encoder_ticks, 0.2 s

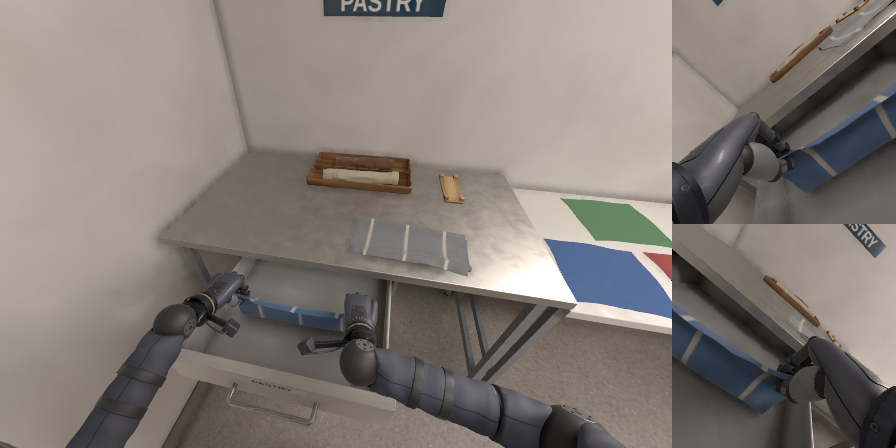R joints 39 15 -83 102 -18 -79 81, 498 48 838, 39 4 -92, 91 11 39, 0, tips 16 37 125, 23 52 126, 4 52 126, -13 47 122, -28 49 109. L joints -14 28 9 112 31 -40 -2, 500 348 837, 39 -2 -92, -92 7 -39, 0, tips 15 -35 125, 20 -50 125, 3 -49 126, -12 -47 122, -28 -88 110. Torso joints 729. Base. Head 11 40. Camera 133 17 1450, 75 15 -64, 20 -98 0
2493,2221,1109,3211,1843,1149,2965,0,16,37,125,23,52,126,4,52,126,-13,47,122,-28,49,109,1894,2361,2147,3320,2398,1594,2023,0,15,-35,125,20,-50,125,3,-49,126,-12,-47,122,-28,-88,110,729,0,0,2048,2178,2504

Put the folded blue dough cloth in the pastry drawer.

2481,2221,1099,3206,1839,1149,2974,0,19,71,110,19,32,117,5,42,121,-13,47,122,-28,49,109,1873,2359,2147,3317,2397,1608,2018,0,19,-67,110,19,-32,118,5,-40,121,-12,-47,122,-28,-89,110,729,0,0,2048,2177,2504
